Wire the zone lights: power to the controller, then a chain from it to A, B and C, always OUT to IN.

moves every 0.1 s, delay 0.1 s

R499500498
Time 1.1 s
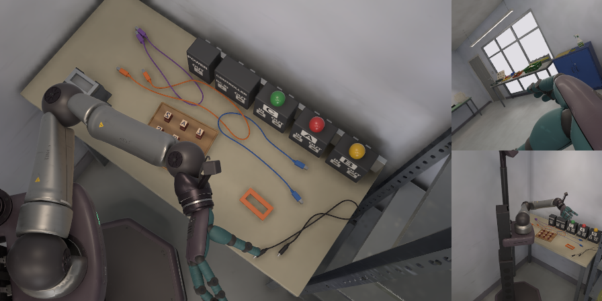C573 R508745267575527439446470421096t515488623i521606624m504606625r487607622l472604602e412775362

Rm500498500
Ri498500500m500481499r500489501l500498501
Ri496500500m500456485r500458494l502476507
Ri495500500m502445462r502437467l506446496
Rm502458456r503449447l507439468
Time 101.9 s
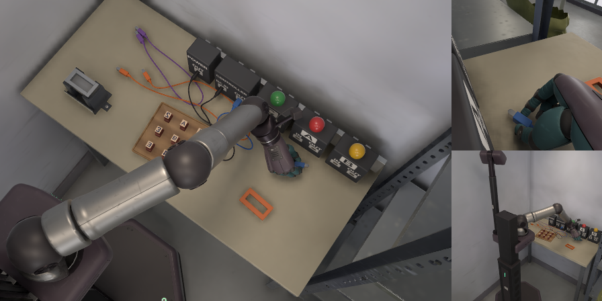C573 R554861351553585506511500401003t515534624i516559625m507544573r490540565l479539559e482760323

R499500500m500500497r500500497l500500497
Rm500500497
Rt501504499i500496499m500500497r500501498l500501499
R499498499
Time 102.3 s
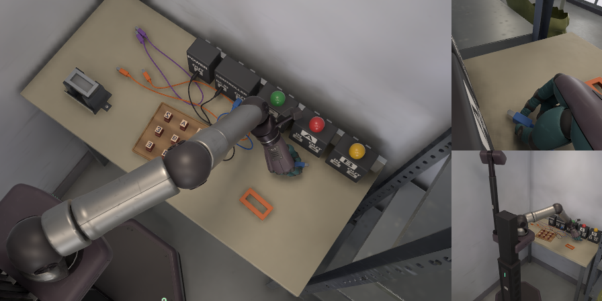C573 R554861351553585506511500401003t515534624i516559625m507544569r490540561l479539555e482760323

R499497499
R498494499
R497492499
R497489499
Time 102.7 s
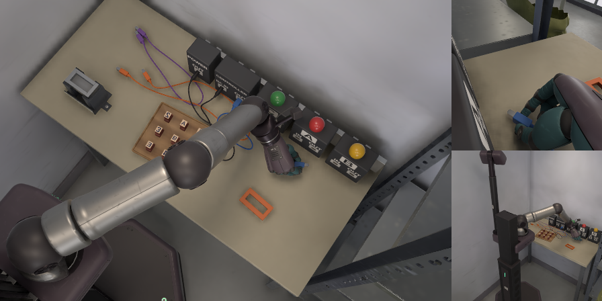C573 R554861351553585506512500401003t515534624i516559625m507544567r490541560l479540555e482760323

R497488499
R495491498
R492494497
R487496494
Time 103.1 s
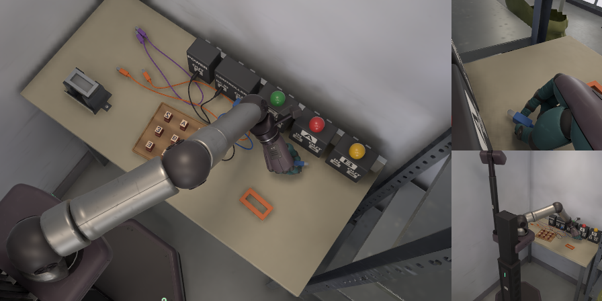C573 R553858351553585506512500401003t515534624i516559625m507544567r490541560l479540555e482757322

R481496492
R477496488500499500500
R477495486500497500500
R487495482500494500500
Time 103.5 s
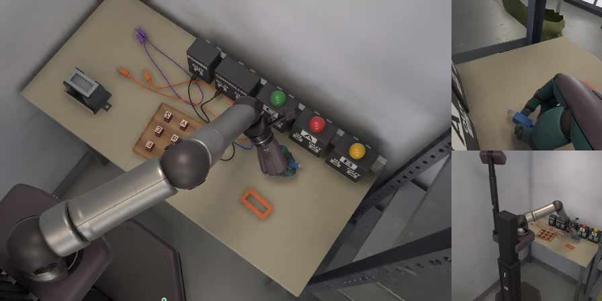C573 R548856349553585506512500401003t515534624i516559625m507544567r490541560l479540555e481752321

R501496479500490500500
R518499476500485501500
R531502475500482501500
R533506479500483500500
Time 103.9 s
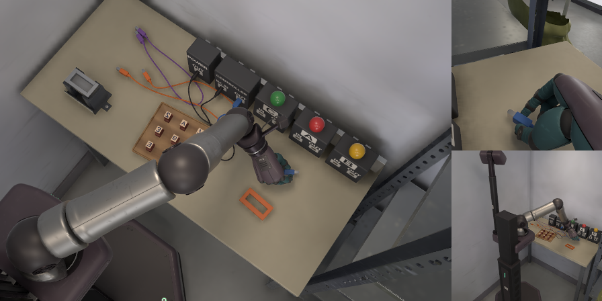C573 R547855343552585511521500402003t515534624i516559625m507544567r490541560l479540555e481746316

R529509483500486500500t502504499r499501499l500501499
R519511489500491500500t502506499i501494498m500500499
R510511495t501504500i500496499
R504509497t501504499
